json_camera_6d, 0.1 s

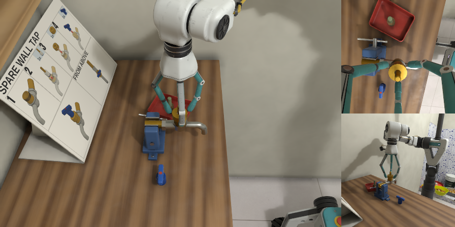R 24 0 876, 4 67 74, 90 30 -32, 48, tips 0 -30 200, 27 15 199, -26 15 199. Base. Camera 777, -4 -67 -74
{"arm": {"position": [0.024, 0.000, 0.876], "rotation": [0.432, -0.679, 0.593, 0.901, 0.295, -0.319], "gripper": 0.048, "thumb": [0.000, -0.030, 0.200], "index": [0.027, 0.015, 0.199], "middle": [-0.026, 0.015, 0.199]}, "base": [0.000, 0.000, 0.000]}

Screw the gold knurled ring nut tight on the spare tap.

{"arm": {"position": [0.024, -0.001, 0.876], "rotation": [-0.145, -0.726, 0.672, 0.989, -0.132, 0.071], "gripper": 0.040, "thumb": [0.000, -0.025, 0.200], "index": [0.023, 0.013, 0.199], "middle": [-0.022, 0.013, 0.199]}, "base": [0.000, 0.000, 0.000]}
